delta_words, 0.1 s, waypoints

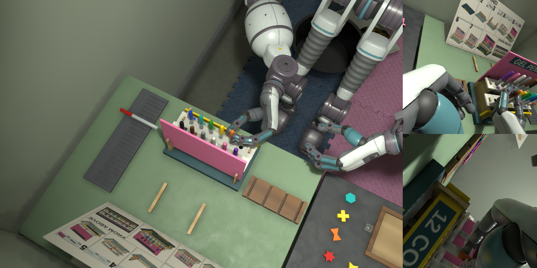R 85 1008 401, -89 -12 -44, 44 -3 -90, 6, tips 22 44 153, 31 70 155, 6 71 155. L 308 983 378, -65 47 60, 51 -31 80, 40, tips 21 -28 153, 30 -88 155, 6 -88 154. Camera 1147, -1 93 37, 100 1 0

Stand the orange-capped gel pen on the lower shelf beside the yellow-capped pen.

R tipaway 1 ccw 1 close 6t501502500i500499499m500500499 L left 1 away 1 tipaway 0 open 1t500501500i500500500m500500500
